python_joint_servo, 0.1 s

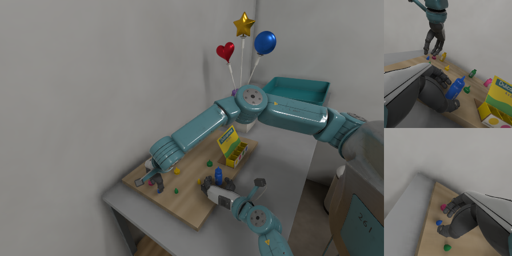R joints 125 17 -125 60 85 -82 103, 699 -259 62, 0 0 -100, 47 -88 0, 32, tips 15 23 125, 24 70 125, 7 70 125. L joints 78 0 -85 92 8 -35 136, 489 -265 46, -13 -94 -33, -99 14 0, 43, tips 15 -18 124, 21 -76 125, 4 -76 125. Torso joints 174. Base. Camera 575 215 555, -2 -86 -51, -100 6 -7
right.servo_j([2.182, 0.291, -2.186, 1.052, 1.477, -1.439, 1.791])
right.gripper.move(0.032)
right.move_thumb(0.015, 0.023, 0.125)
right.move_index(0.024, 0.070, 0.125)
right.move_middle(0.007, 0.070, 0.125)
left.servo_j([1.358, 0.008, -1.489, 1.600, 0.131, -0.617, 2.381])
left.gripper.move(0.043)
left.move_thumb(0.015, -0.018, 0.124)
left.move_index(0.021, -0.076, 0.125)
left.move_middle(0.004, -0.076, 0.125)
torso.move(0.174)
base.move(0.000, 0.000, 0.000)

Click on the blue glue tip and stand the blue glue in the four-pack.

right.servo_j([2.166, 0.291, -2.187, 1.056, 1.468, -1.429, 1.806])
right.gripper.move(0.022)
right.move_thumb(0.015, 0.028, 0.125)
right.move_index(0.024, 0.065, 0.125)
right.move_middle(0.007, 0.065, 0.125)
left.servo_j([1.358, 0.008, -1.489, 1.599, 0.132, -0.616, 2.381])
left.move_index(0.021, -0.076, 0.126)
